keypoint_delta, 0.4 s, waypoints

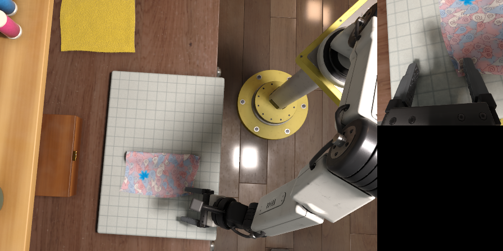R 5 851 -95, -76 64 10, 14 2 99, 60. Camera 896, 1 99 12, 100 -1 0

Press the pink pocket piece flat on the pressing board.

R500505490499498498497498498
